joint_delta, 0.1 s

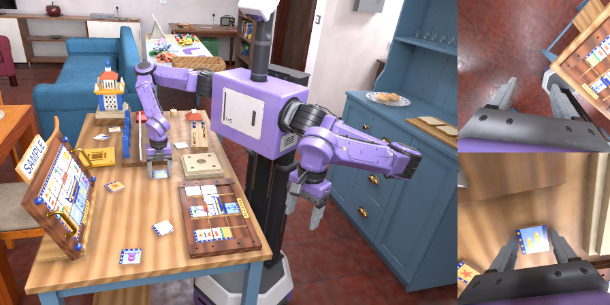R joints 98 69 60 136 -80 -86 34, 341 -224 17, 0 0 -100, -86 52 0, 65. L joints 122 104 74 128 -35 -136 -105, 339 420 192, 0 0 -100, -4 -100 0, 67. Torso joints 715. Base. Camera 979 725 733, -65 -59 -48, -70 71 6

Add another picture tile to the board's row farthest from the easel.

R500500500500500500500480 B500500500
